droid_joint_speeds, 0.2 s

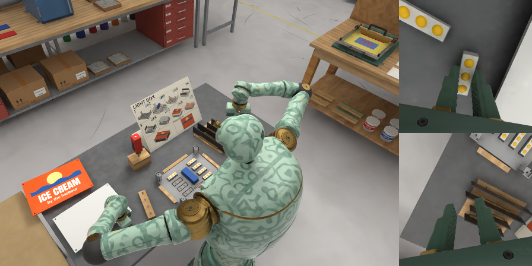R joints 121 76 -104 135 -115 116 -115, 317 -307 314, -1 0 -100, 71 71 0, 25. L joints 76 63 -109 104 90 -68 -23, 383 351 23, -1 0 -100, 100 1 -1, 17. Torso joints 394. Base. Camera -229 554 1305, 46 -51 -73, -70 -71 5

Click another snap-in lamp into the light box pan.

[0.00, 0.00, 0.00, -0.01, 0.00, 0.00, -0.01, 0.77, 0.33, 0.06, 0.10, 0.40, 0.31, -0.53, 0.38, 1.00, 0.000, 0.000, 0.000, 0.00]
